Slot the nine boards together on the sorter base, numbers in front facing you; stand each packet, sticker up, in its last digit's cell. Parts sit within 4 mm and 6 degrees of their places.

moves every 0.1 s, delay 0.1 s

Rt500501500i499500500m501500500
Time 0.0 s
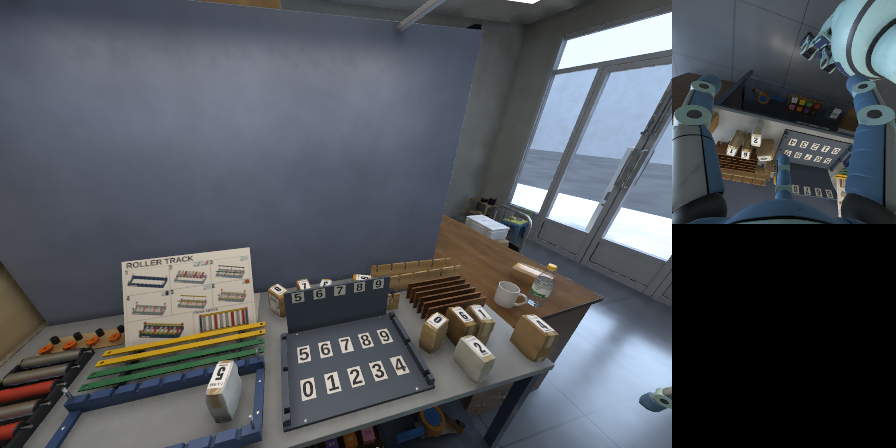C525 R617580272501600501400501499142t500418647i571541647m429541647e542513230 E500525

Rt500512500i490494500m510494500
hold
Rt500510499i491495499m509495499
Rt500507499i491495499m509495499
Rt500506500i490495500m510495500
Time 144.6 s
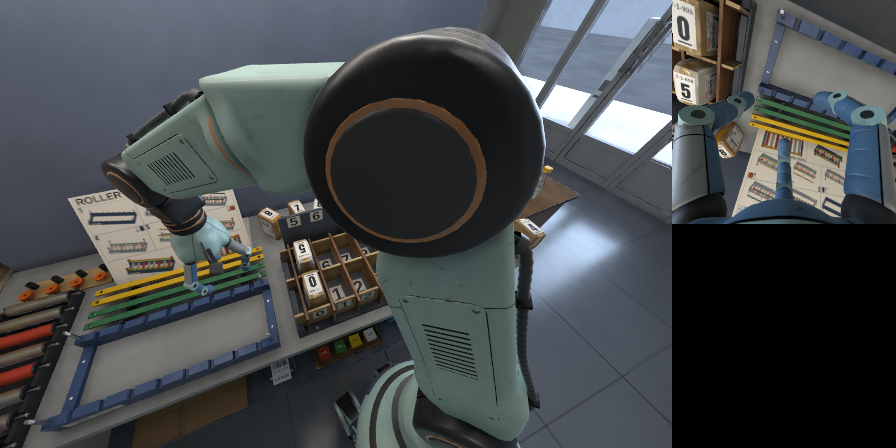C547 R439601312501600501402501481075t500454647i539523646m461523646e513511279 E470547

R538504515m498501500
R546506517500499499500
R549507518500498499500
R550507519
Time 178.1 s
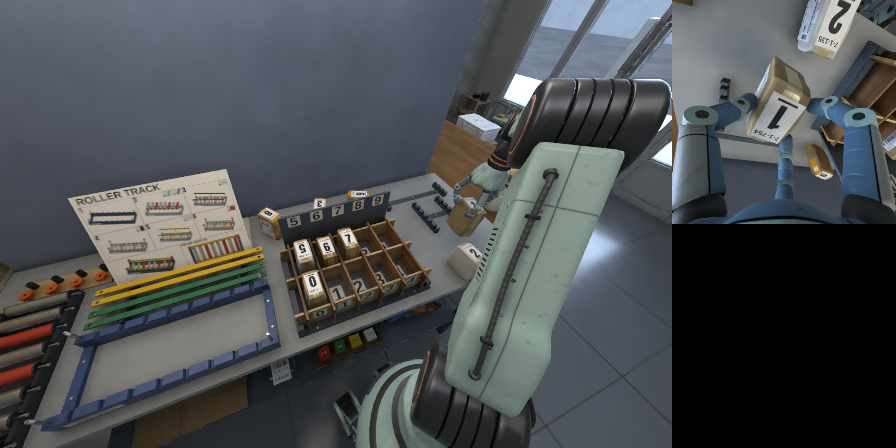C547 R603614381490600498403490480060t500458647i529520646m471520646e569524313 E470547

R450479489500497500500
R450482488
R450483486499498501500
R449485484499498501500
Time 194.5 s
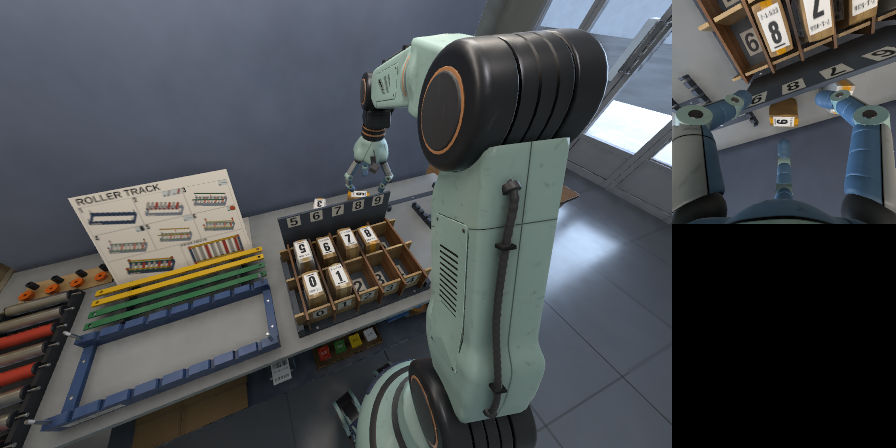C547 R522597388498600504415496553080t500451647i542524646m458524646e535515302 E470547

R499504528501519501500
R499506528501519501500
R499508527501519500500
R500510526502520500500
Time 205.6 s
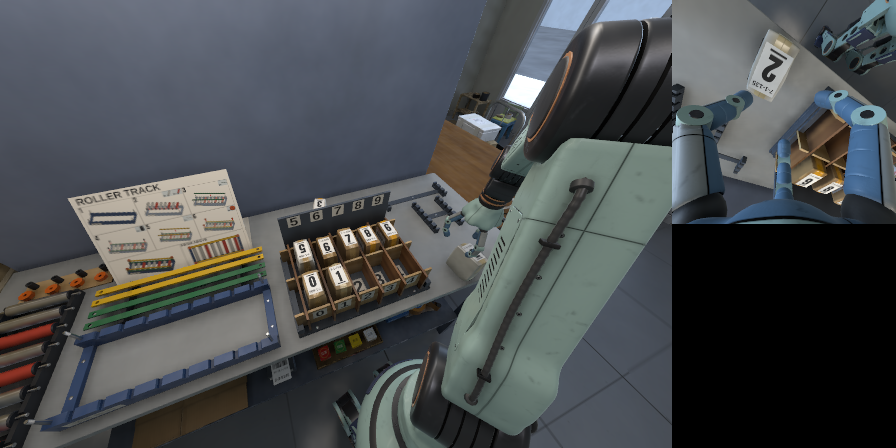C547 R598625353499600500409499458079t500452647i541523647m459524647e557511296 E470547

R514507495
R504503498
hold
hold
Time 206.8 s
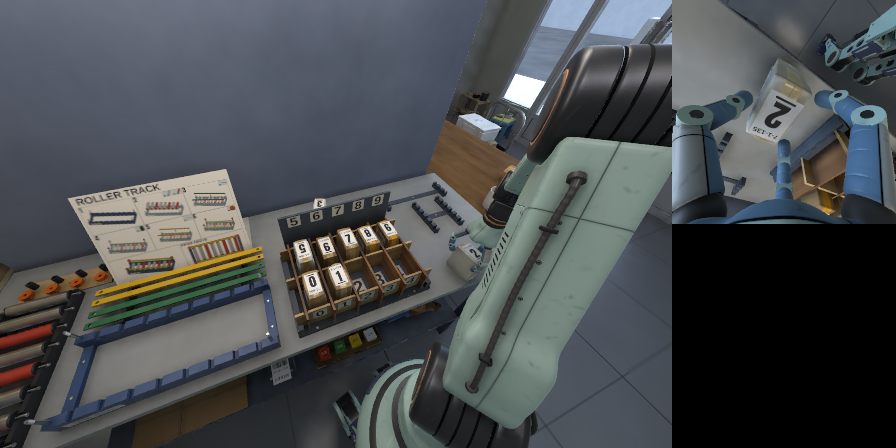C547 R604638350500600500410500457079t500452647i541523647m459524647e564516302 E470547

R500500500
hold
Rt500506500i495497500m505497500
Rt500512500i490494500m510494500
Rt500512500i489494500m510494500
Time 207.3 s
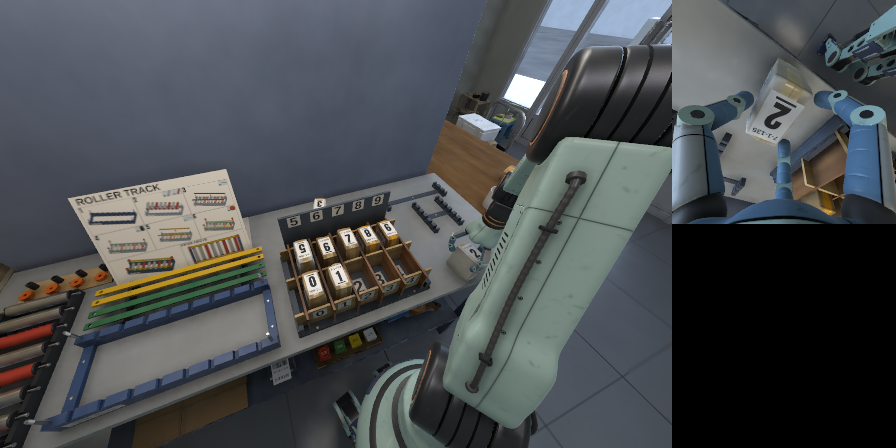C547 R604638350500600500410500457074t500455647i539522647m461523647e564516302 E470547

Rt500511500i490494500m511494500
Rt500503499i498498499m502498499
R500500500500500501500t500506498i495495498m504495498
Rt500510496i492492496m507493496
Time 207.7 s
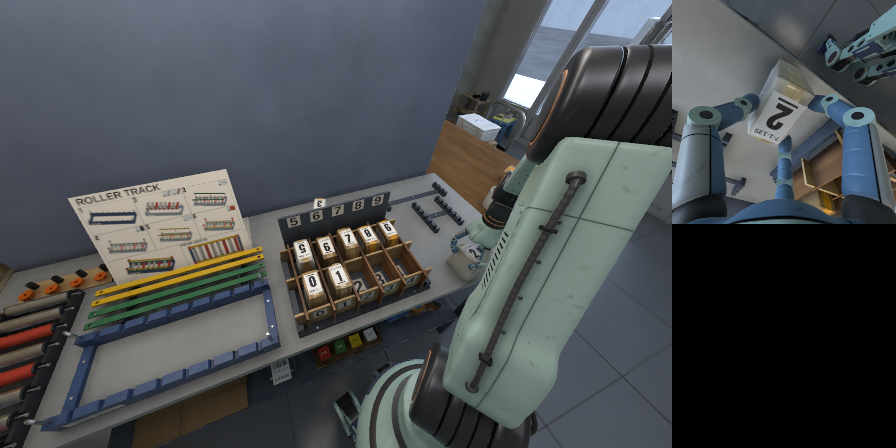C547 R604638350500600500410500457062t500460647i532520647m468521647e564516302 E470547

Rt500510497m507493497
R500498500t500513497i491491497m508492498
R500487500t500512498i493491498
R498473500m506493499
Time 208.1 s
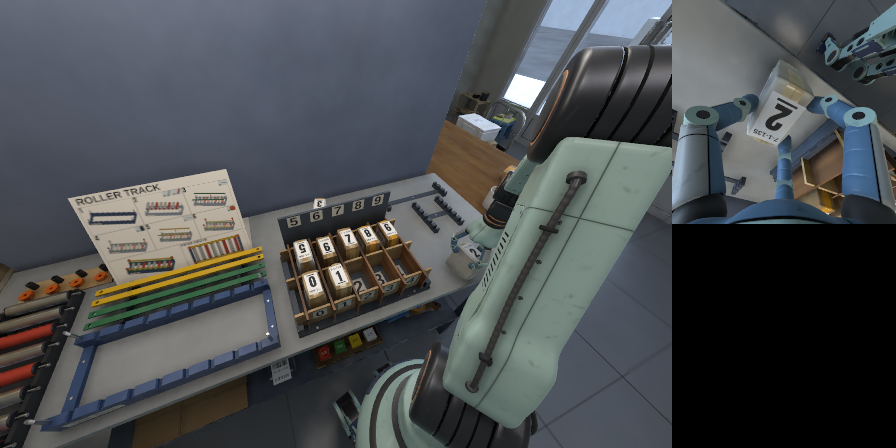C547 R604637350499600500410499457058t500460647i530519646m470519646e565516302 E470547

R490463498500501500500
R481457496
R469459495500501500500i494491498m505492498
R460468493500501500500
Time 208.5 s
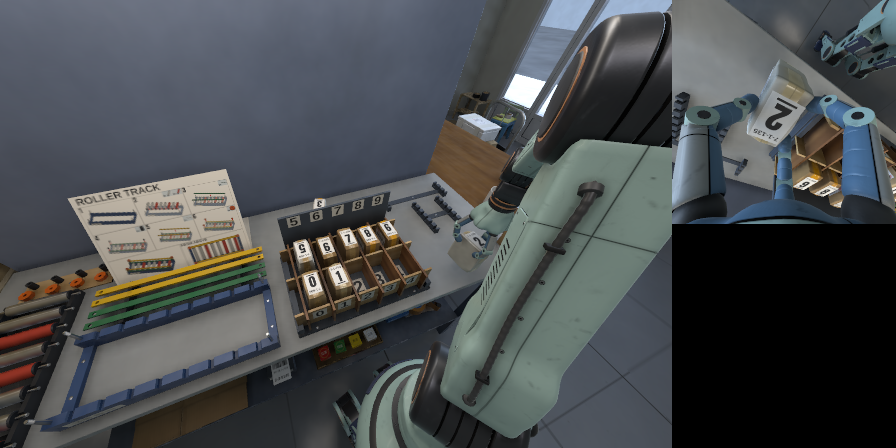C547 R598621349500600500409500458058t500460647i530519646m470519646e557510293 E470547

R454476492500501500500
R451482492499502500500
R449487491i495490498m504492498
R449491491500501501500
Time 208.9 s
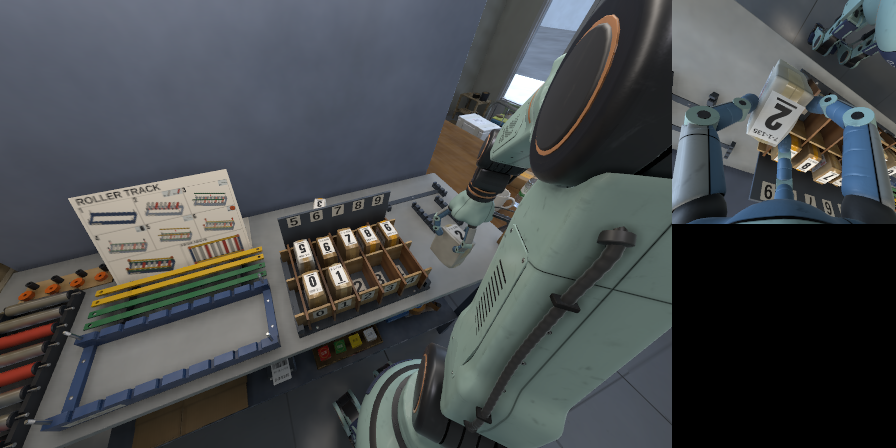C547 R577611345501600500408501460058t500460647i530518646m470519646e546505280 E470547

R448495491500501501500
R447497491
R447498490500501501500
R448500491500502501500
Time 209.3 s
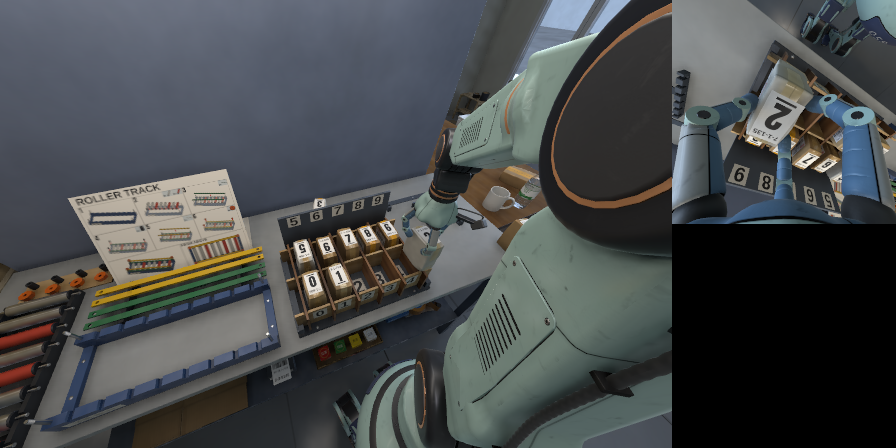C547 R555609341501600500408501461058t500460647i531518646m470518646e540503268 E470547

R446500491t500513497i496491498m503491499
R448501491499501501500
R448502491499502500500
R449503491
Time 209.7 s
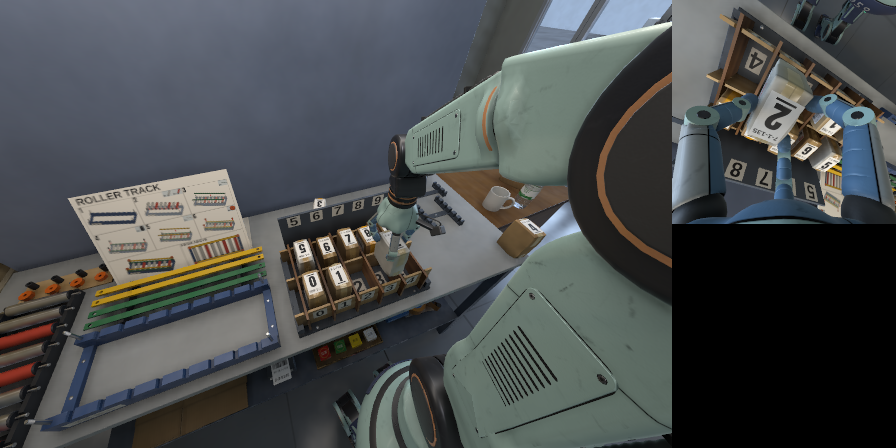C547 R532609336501600500407501464059t500460647i531518646m469518646e541502263 E470547

R459505493
R470506495
R483504497
hold
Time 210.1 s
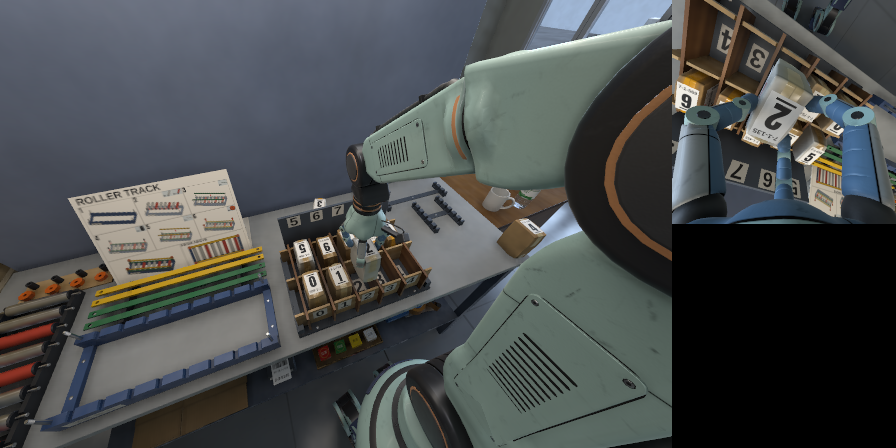C547 R516611333501600500407501464059t500460647i531518646m469518647e541502264 E470547

hold
R500500500500500501500
hold
R500501500
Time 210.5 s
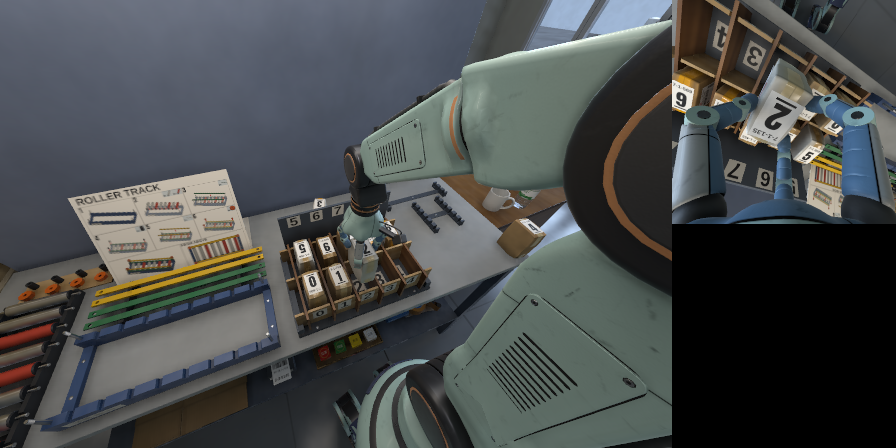C547 R515611333500600500407500464059t500460647i531518646m469518647e541502265 E470547

R501508499501500500500
R502516499
R501525499
R500531499
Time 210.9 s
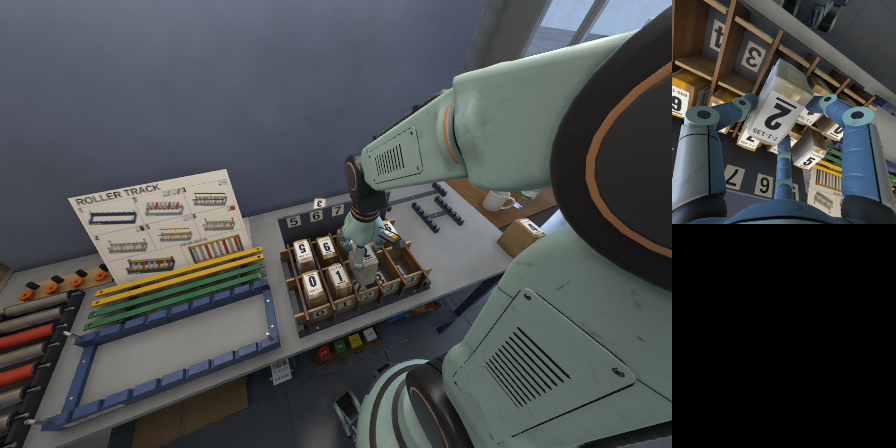C547 R516616333500600501407500464059t500460647i531518646m469518647e540503266 E470547

R500533500
R500533500
R500527499
R500518500
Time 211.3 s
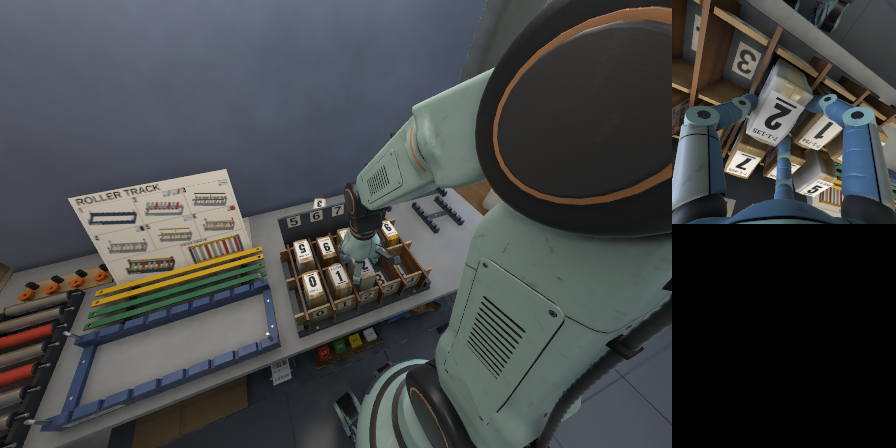C547 R516630332500600500407500464059t500460647i531518646m469518647e537505276 E470547

R500513500
R500511500
R500507500
R500502500
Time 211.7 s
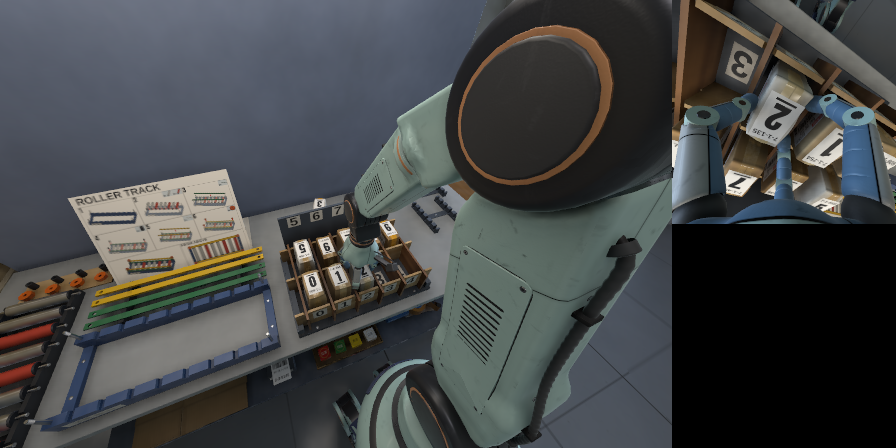C547 R516636333500600500407500464058t500459647i531518646m469518646e534506281 E470547

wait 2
Rt500507499i498496499m501496499
Rt500499500i499500500m500500501
Rt500498500i502501500m498501500
Rt500496500i504502500m496502500
Rt500495500i508504500m492504500
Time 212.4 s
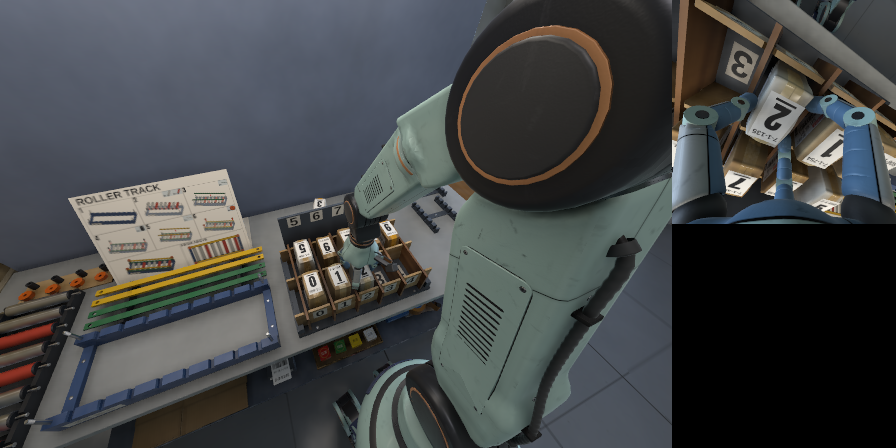C547 R516636333500600501407500464062t500457647i531519646m469519647e534506282 E470547

Rt500495500i509504501m491504500
Rt500500499i505502501m495502500
hold
Rt500502500
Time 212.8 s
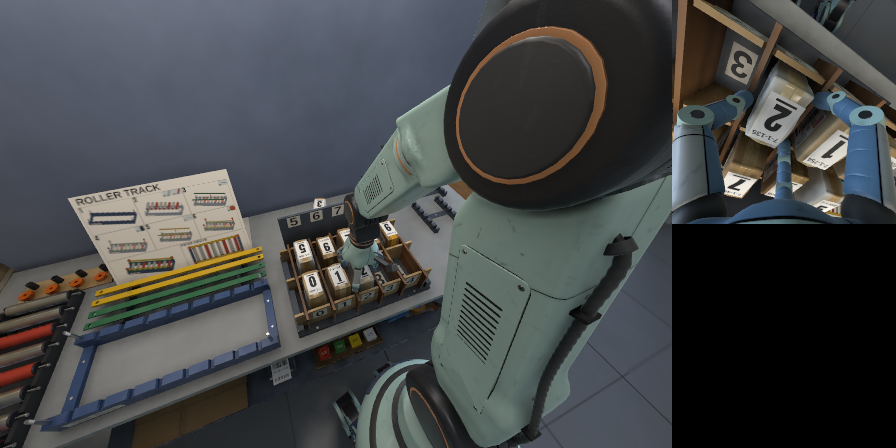C547 R516636333500600501407500464075t500454647i539523647m461523647e534506282 E470547

hold
hold
R500488500t500497500i502501500m498501500
R500474501
R498463504500501500500t500498500
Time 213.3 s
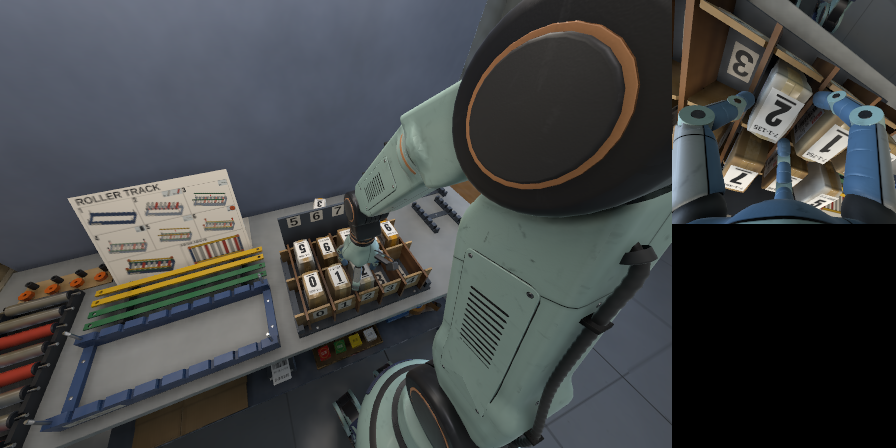C547 R516633333500600501407500464076t500453647i540523647m460523647e535506280 E470547

R496458508500502500500m499501500
R492459517500503500500
R488463525500504500500
R484471534500505500500
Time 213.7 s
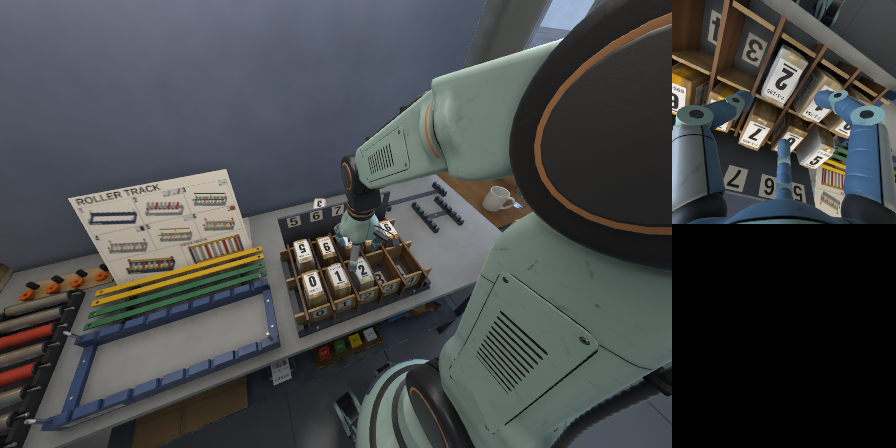C547 R513615338500600501405500468079t500452647i541524647m459524647e538503271 E470547

R481478540499506500500
R479484543499506500500
R478489545500506500500
R478493545501506500500
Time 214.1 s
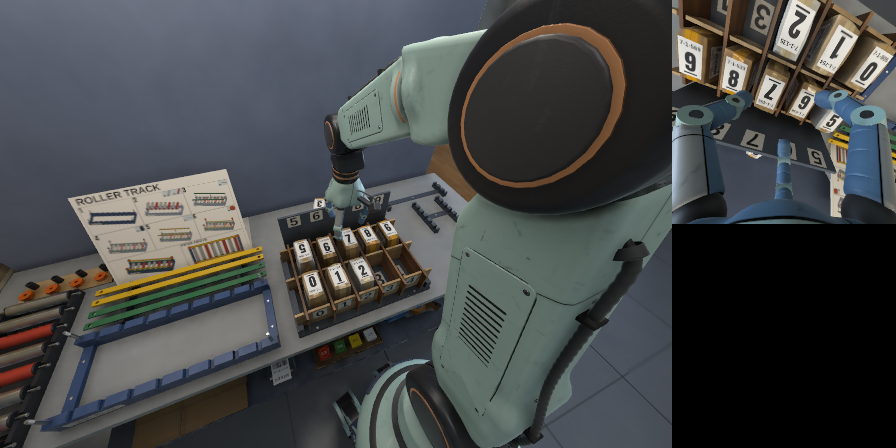C547 R504605355500600500403500476079t500452647i541524647m459524647e535506281 E470547

R478495546501506500500
R479498546501505500500
R478501547501505501500
R478505545500506501500
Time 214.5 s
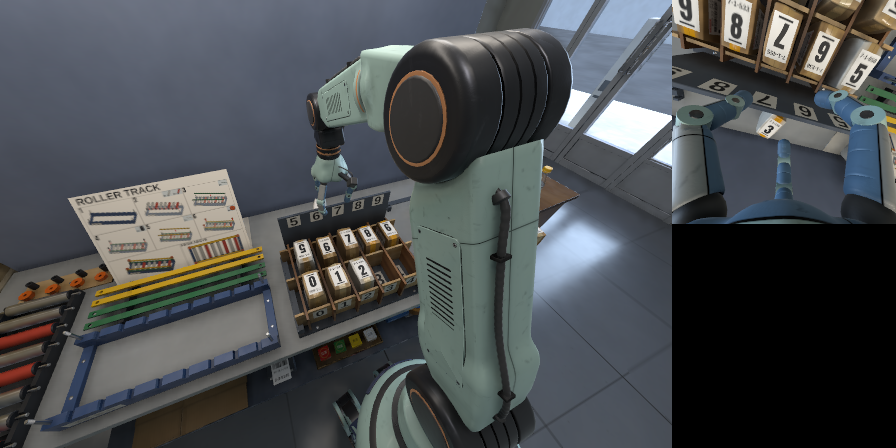C547 R494603375501600500401501485079t500452647i541524647m459524647e527514297 E470547

R479510545500506500500
R480516543501506500500
R481523539501506501500
R485531531501505501500
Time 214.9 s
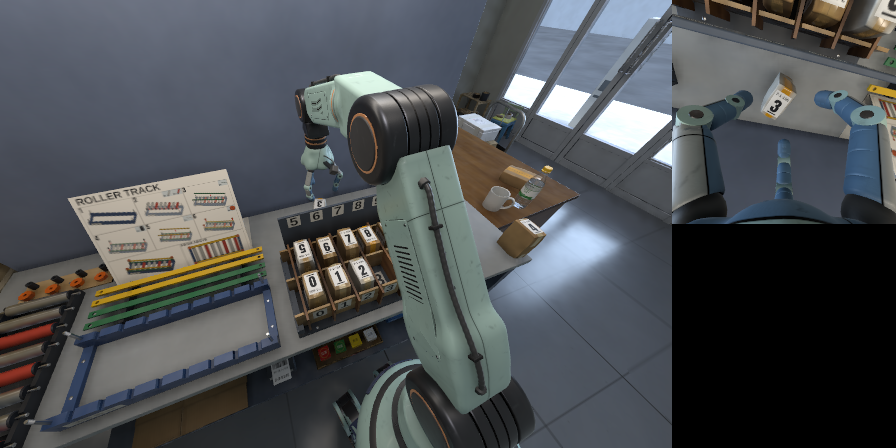C547 R485608394500600499400500494079t500452647i541524647m459524647e520528315 E470547

R489536523501504500500
R494534513
R497528505501501501500
R499516501501501501500
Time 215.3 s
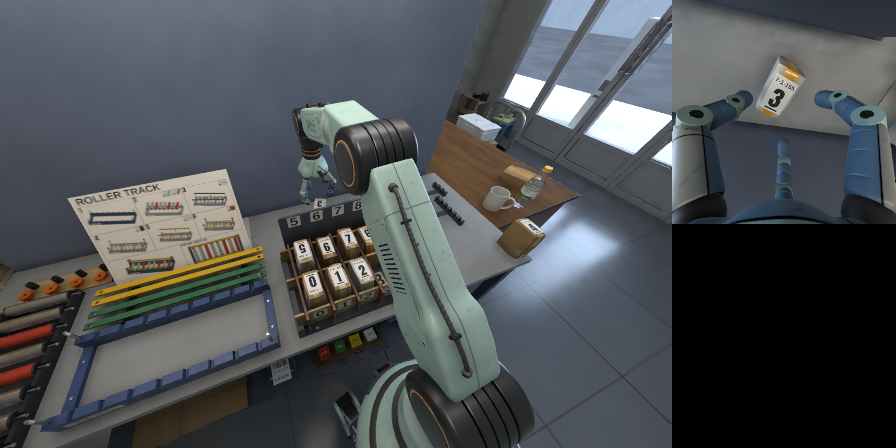C547 R481623403500600499400500499079t500452647i541524647m459524647e515541325 E470547

hold
hold
hold
R501508500
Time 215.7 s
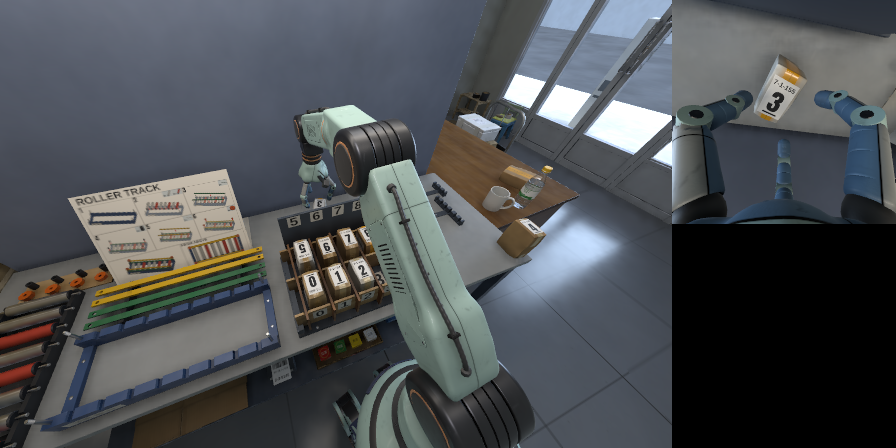C547 R481626403500600500400500500079t500452647i541524647m459524647e515542326 E470547

R501517499
R500520498
R500518499500500499500
R500515500
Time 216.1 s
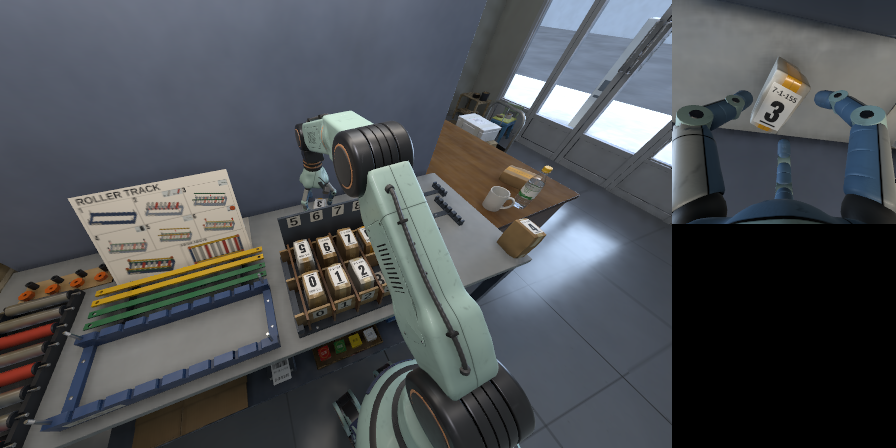C547 R481632402500600500400500500079t500452647i541524647m459524647e514543327 E470547

R500514500
R500508499
hold
R500500500
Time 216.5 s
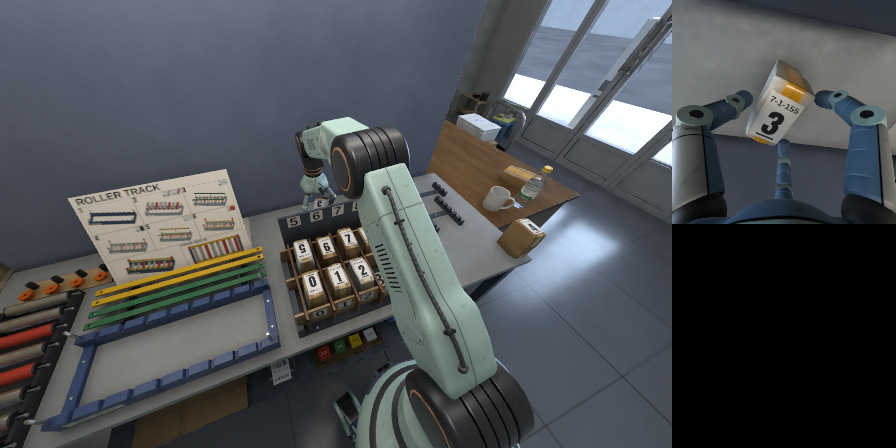C547 R481637402500600500400500500079t500452647i541524647m459524647e513545328 E470547

hold
Rt500506500i495497500m505497500
Rt500512500i490494500m510494500
Rt500512500i490494500m510494500
Rt500505500i490494500m510494500
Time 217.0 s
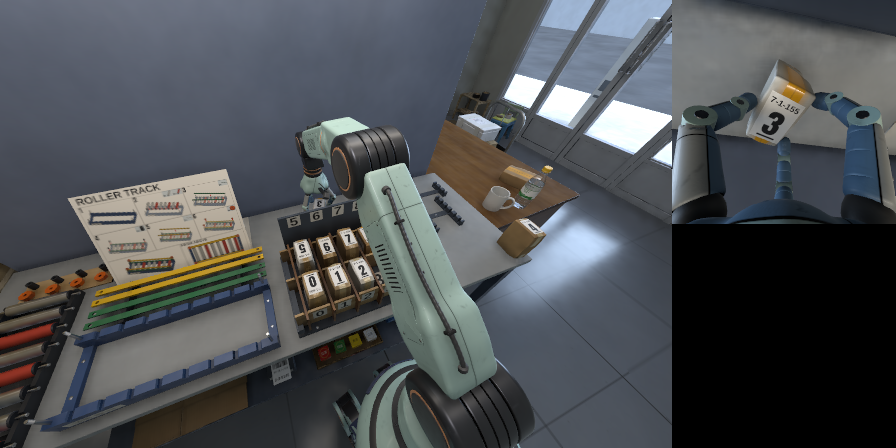C547 R481637402500600500400500500066t500459647i535521647m464521647e513545328 E470547

Rt500503499i497497499m502498499
Rt500507498i493495497m506496498
Rt500511497i491493496m508494497
hold
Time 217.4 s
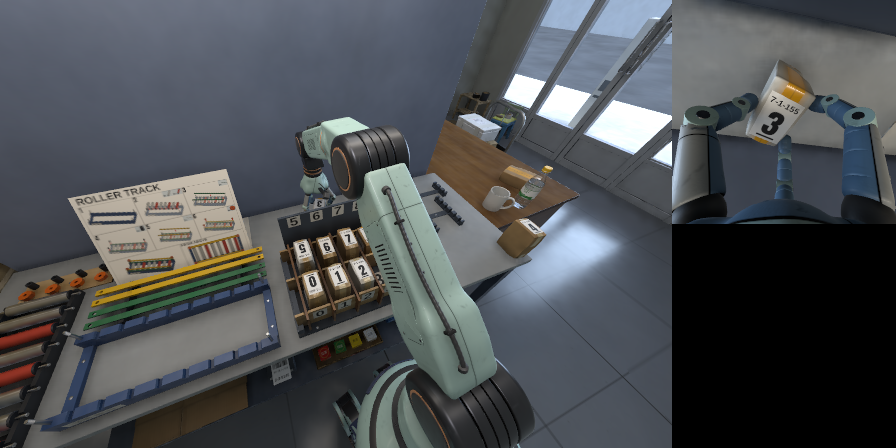C547 R481637402500600500400500500061t500459647i531520647m468520646e513545328 E470547

R500497500t500513497i492492497m508492497
R500487500t500512498i493492498m507492498
R500473500500499500500
R501459500500498500500
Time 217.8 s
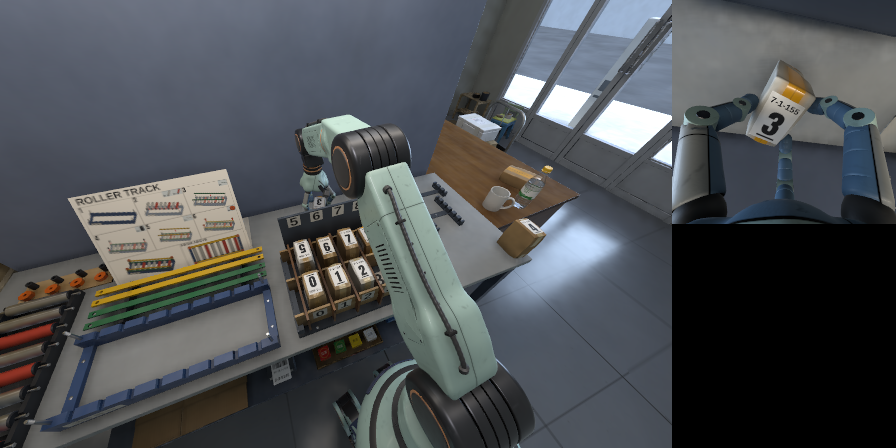C547 R481633402500600500400500499058t500460647i530520646m470520646e514544327 E470547

R501451500500498500500
R501447498500497500500t500512497i494491498m505491498
R503447496500496500500
R505448494500496500500i492493497m508493497
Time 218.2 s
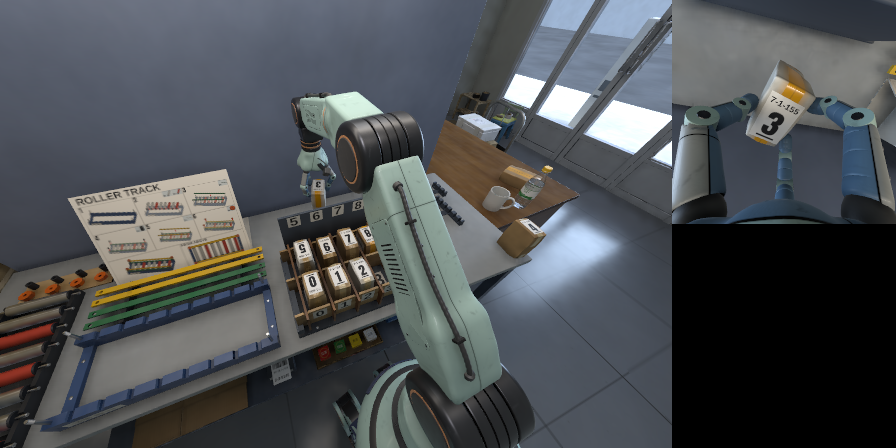C547 R481612402500600501400500495058t500460647i529519646m470519646e516538323 E470547

R507448491499495500500
R511450486499495500500
R515455482500496500500
R520460475500496500500
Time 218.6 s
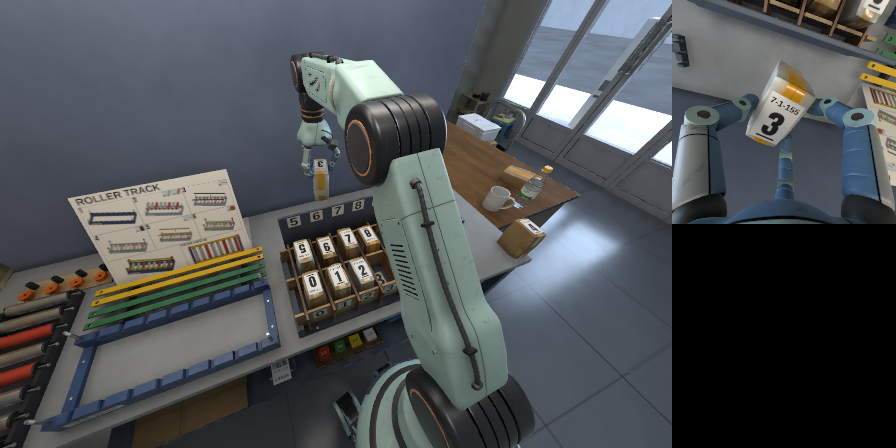C547 R485589396500600501401500488057t500460647i528520645m472520645e519531318 E470547

R525468469500495500500
R529479463499495500500i494492498m506493498
R531491461499496500500
R532501460499496499500
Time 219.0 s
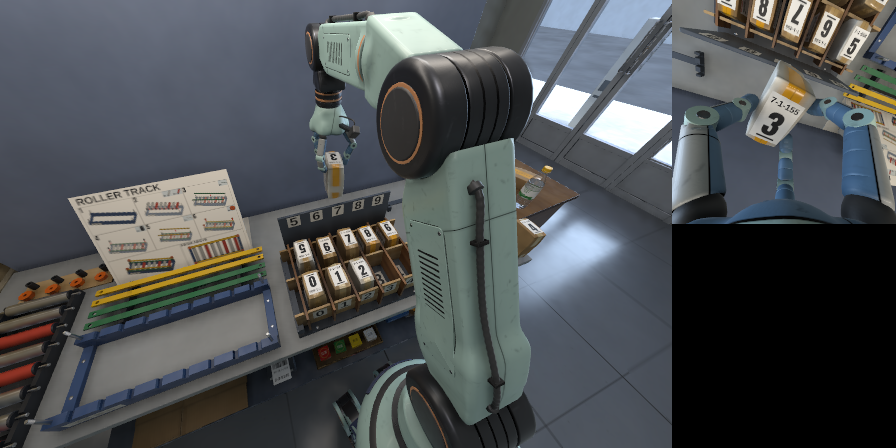C547 R497578382499600501402500481057t500460647i528520645m472520645e526517304 E470547

R532508459500495499500
R532512459500495500500
R531514460499496500500i494491498m505492498
R531518461499496499500
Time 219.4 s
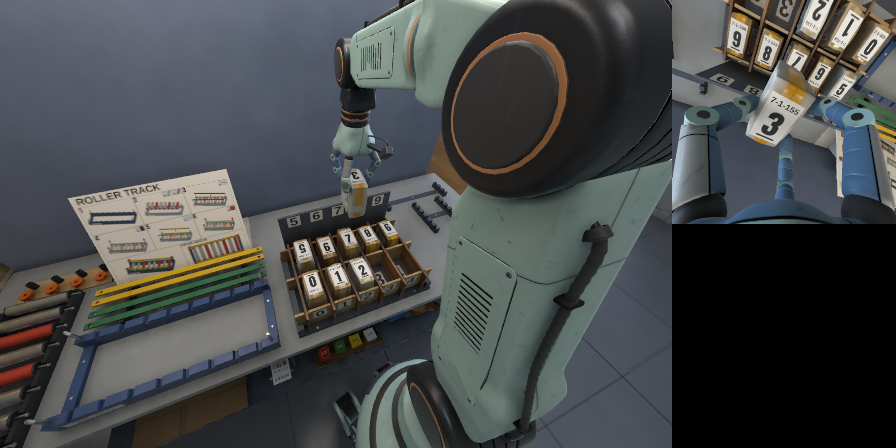C547 R511582365499600501403500474057t500460647i528520646m472520645e535507285 E470547

R530520461499495499500
R529523462499495500500
R527527465500496500500
R523532470500497499500
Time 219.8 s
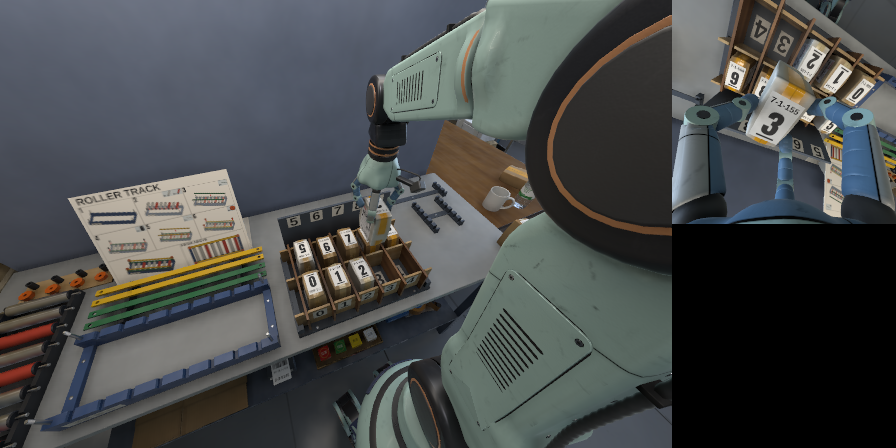C547 R525592348499600501405499468057t500460647i528519646m472519645e540503269 E470547

R519535476499497499500
R512533485
R506528492
R502516497i495490498
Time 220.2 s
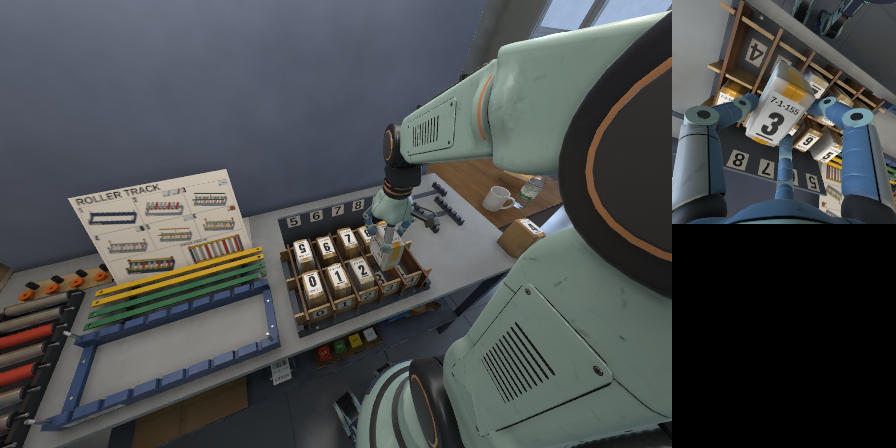C547 R532607340500600500407500465057t500460647i528519646m472519645e540502264 E470547

hold
hold
R500499500i493493497m506493498
hold
R500504500501500499500
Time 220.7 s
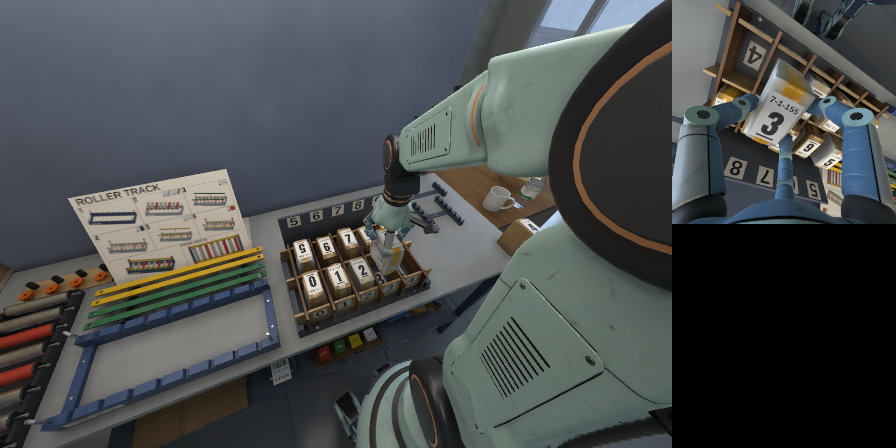C547 R532609339500600500406500465057t500460647i528519646m472519645e540503265 E470547

R501512499502500498500
R502521499501500498500
R501528499
R500532500500500499500
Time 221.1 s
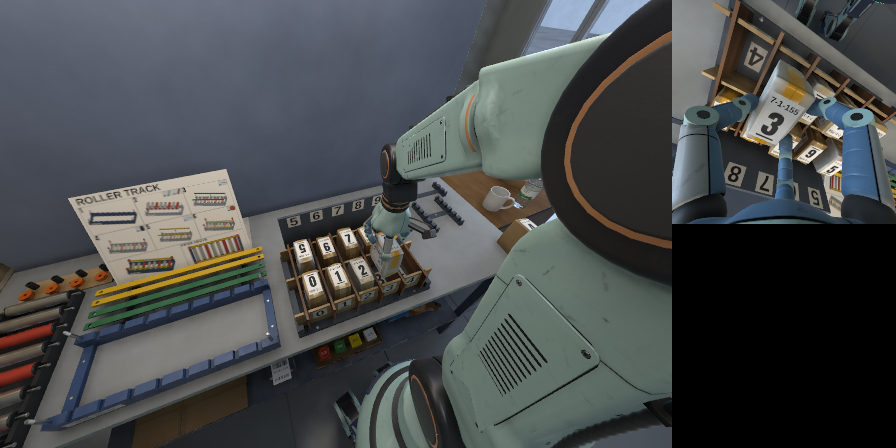C547 R533615339502600502407503465056t500460647i527519645m472519645e540503268 E470547

R500533500
R500529500
R500521500501500500500
R500516499
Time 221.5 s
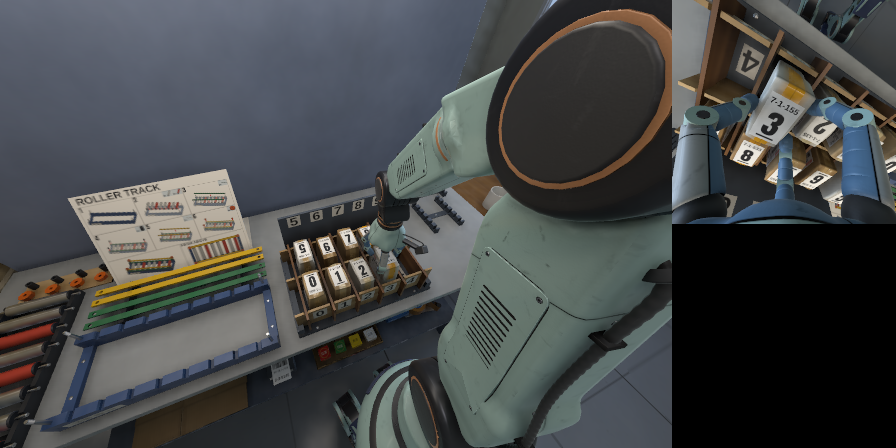C547 R533629339503600501407503465056t500460647i527519645m472519645e538505278 E470547

R500512499
R500509500
hold
hold
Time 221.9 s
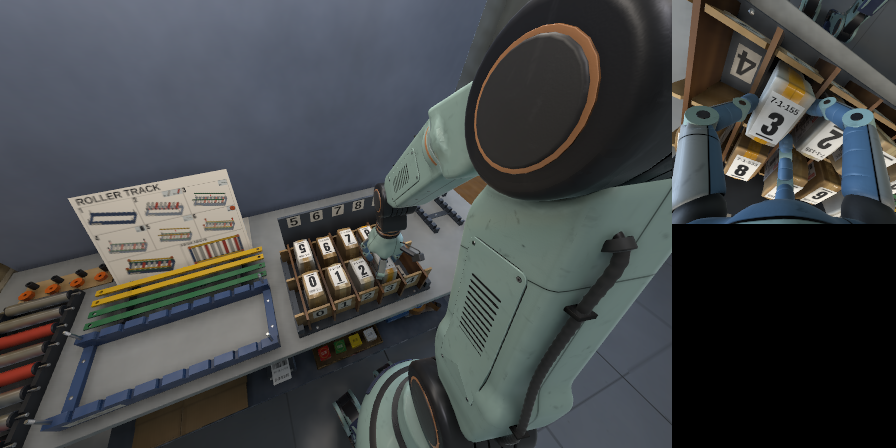C547 R533635339503600502407504465056t500460647i527519645m472519645e538506282 E470547

hold
Rt500506499i497496499m503497499
R500500500t500499500i499500500m501500500
Rt500498500i502501500m498501500
Rt500496500i504502500m496502500
Rm496502500
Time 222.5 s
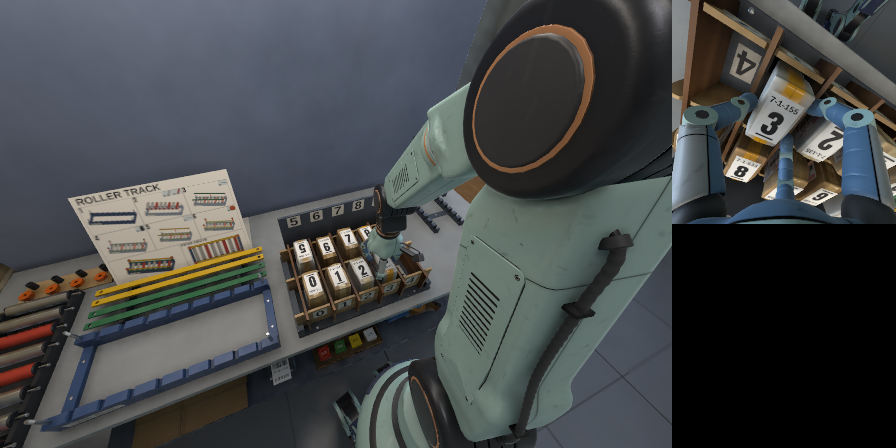C547 R533635339503600502407504465059t500457647i528520646m472520645e537506282 E470547

Rm497501500
Rt500501500i505501501m496501501
Ri505500501m496500501
Ri505500501m496500501
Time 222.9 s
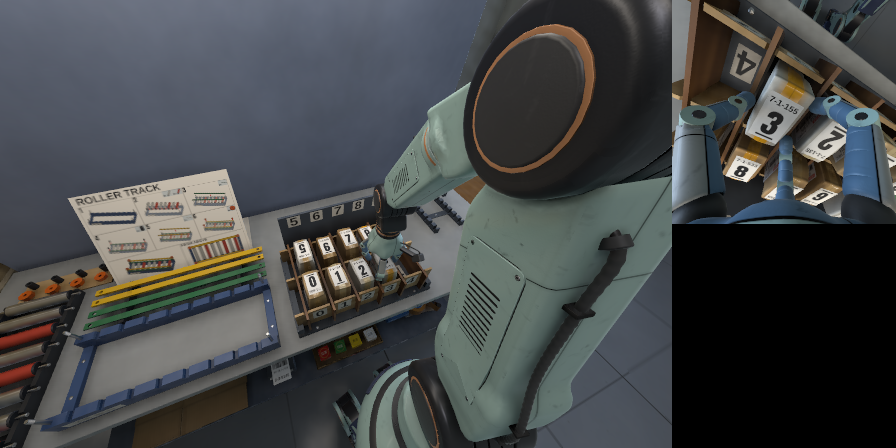C547 R533635339503600502407504465066t500455647i532522646m467522646e538506282 E470547

hold
Rm498500500
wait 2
R500488500t500496500i505502500m495502500
R501474500
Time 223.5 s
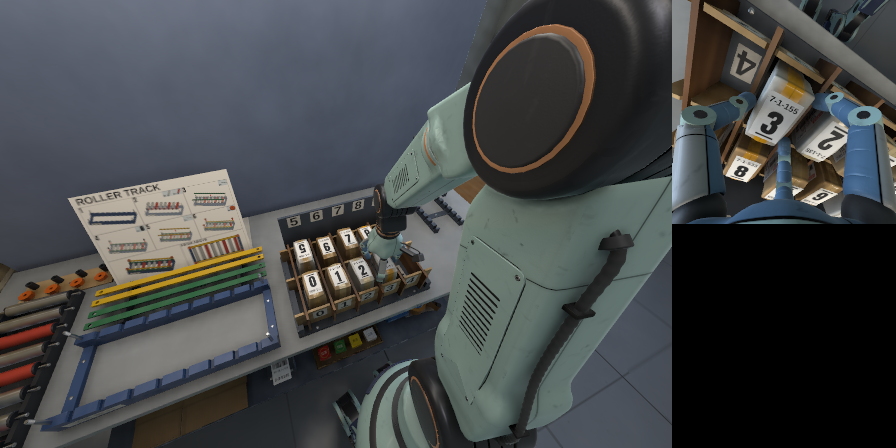C547 R533635339503600502407504465070t500456647i536522647m463522646e538506282 E470547

R506465501
R513462504
R525465508499501501500
R536472511499502502500
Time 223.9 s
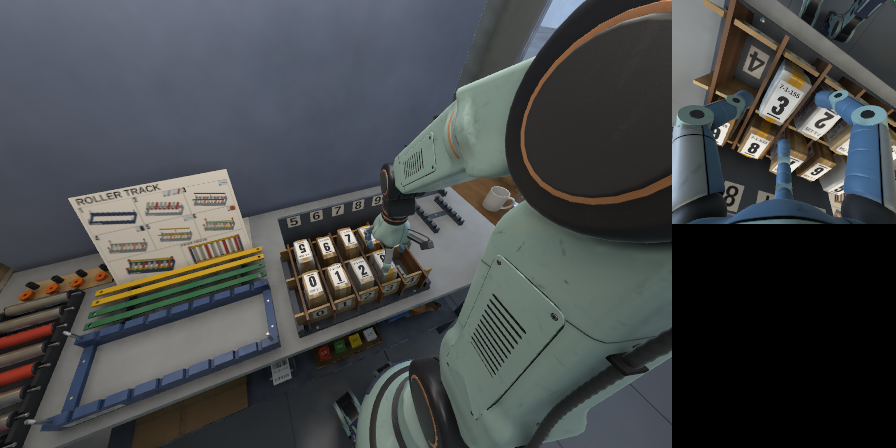C547 R536621340503600503407504465079t500452647i541524647m459524646e540503272 E470547

R544480513
R548487513499501501500
R550493514499502501500
R550497514500502501500
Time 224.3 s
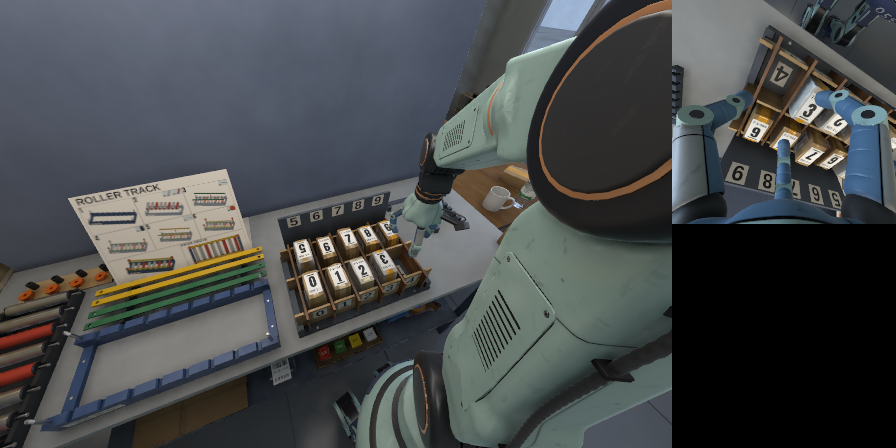C547 R554611345500600501406500467079t500452647i541524647m459524646e541503272 E470547

R550500514500502501500
R551503514
R551505514499501501500
R551506514499502501500
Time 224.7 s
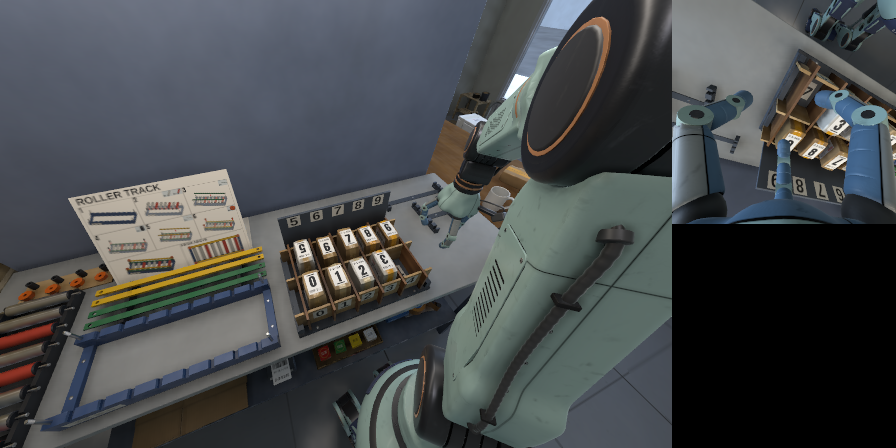C547 R576610351498600501405498469079t500452647i541524647m459524646e546506282 E470547

R550506514500502501500
R549507514500502501500
R549508514
R549509514500502500500
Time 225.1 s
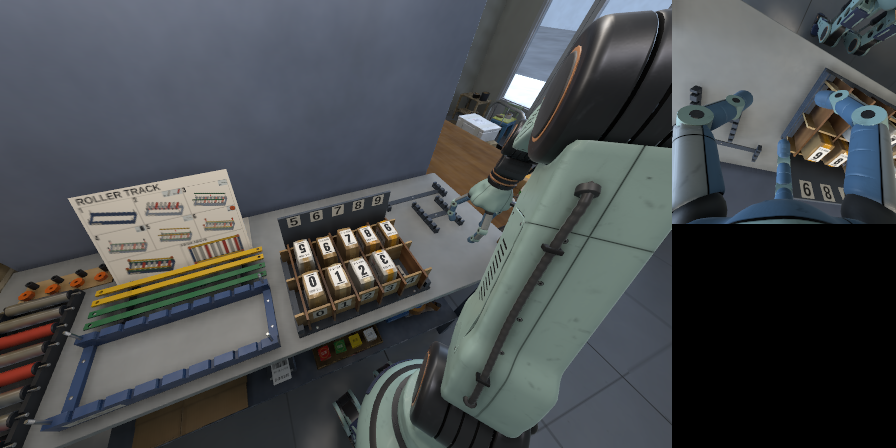C547 R598613358495600499404495472079t500452647i541524647m459524646e558511295 E470547

R550509514500502501500
R550509514500502501500
R549509514500502501500
R550509514
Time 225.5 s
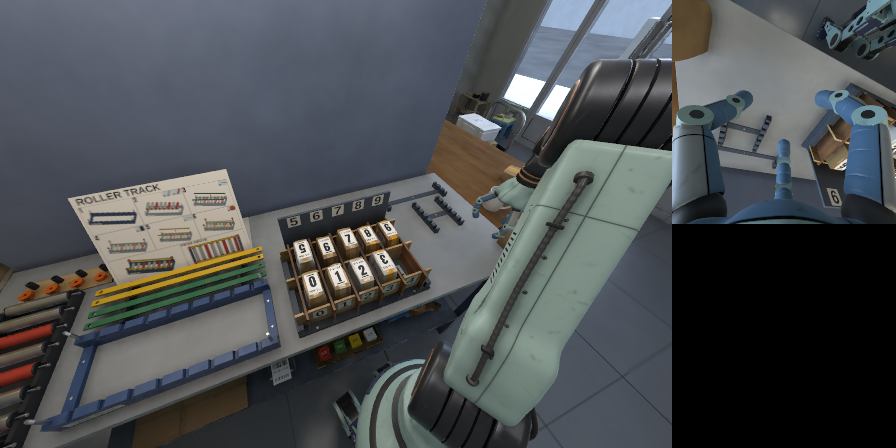C547 R619616364493600499404492474079t500452647i541524647m459524646e572520305 E470547

R549509514499501501500
R549509513499502501500
R549511513500502501500
R547511514
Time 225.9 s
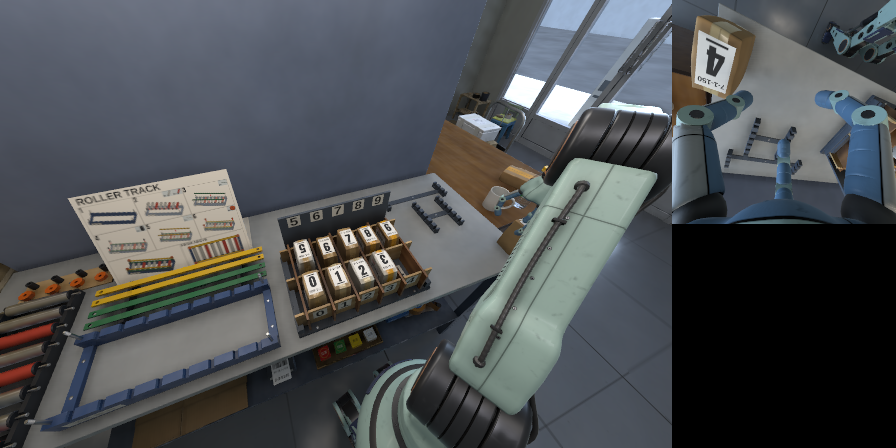C547 R641620371490599497403490477079t500452647i541524647m459524646e589534313 E470547

R539511512
R529510509
R515505504
hold
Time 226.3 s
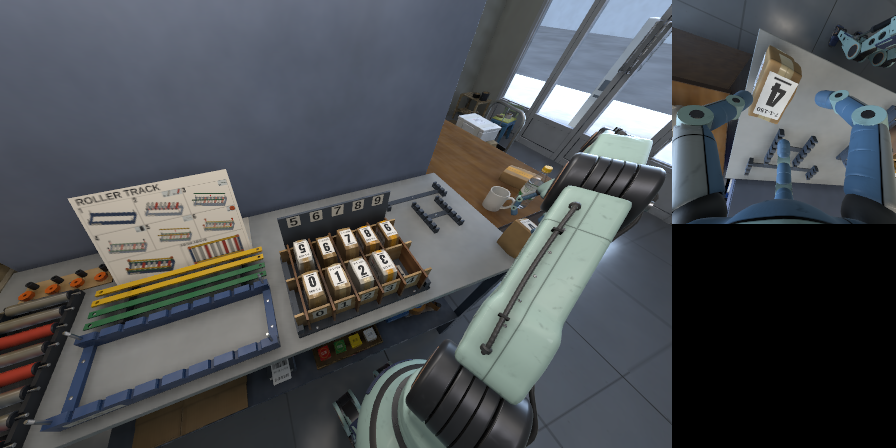C547 R658625376489599497403489477079t500452647i541524647m459524646e602553318 E470547

hold
R499500500500501500500
R500500501
R500500501500500500500
